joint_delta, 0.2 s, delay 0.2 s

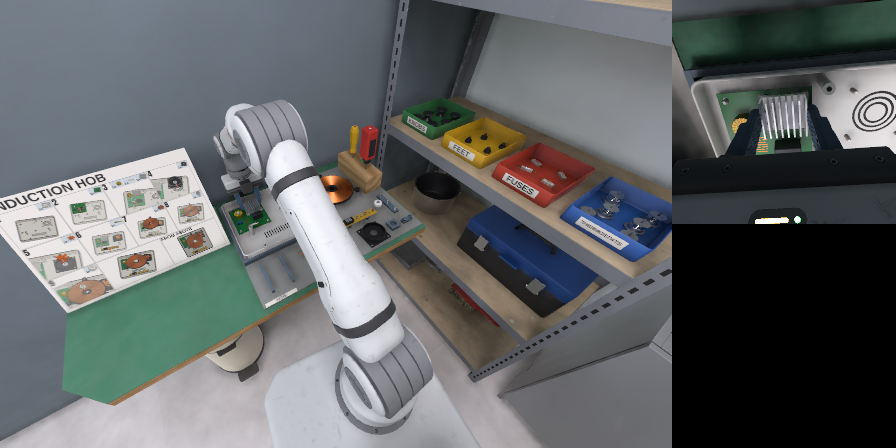R joints -11 47 76 0 57 3, 697 120 41, 0 0 -100, 13 -99 0, 49. Torso joints 419. Base. Camera -5 117 648, 60 -27 -75, -41 -91 0

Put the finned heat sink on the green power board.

R500502499501501499510 B500500500
